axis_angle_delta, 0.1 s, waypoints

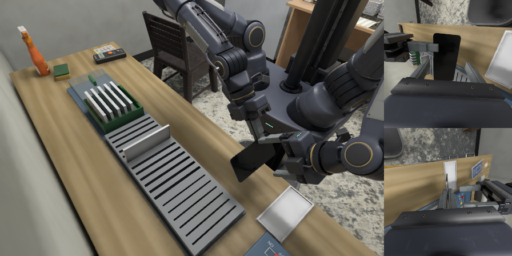R 356 125 964, 1 66 -75, 0 75 66, 3. L 387 186 969, 0 -70 -72, 0 72 -70, 89. Base. Camera 777 316 1449, -45 -52 -73, -77 64 2

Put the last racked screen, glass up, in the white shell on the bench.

right position: -1.3 0.4 0.0; rotation: 1.00 0.06 0.05 3.4; gripper: 0.0
left position: 0.0 -0.8 -0.6; rotation: -0.92 0.34 0.17 0.4
base: 0.0 0.0 0.0
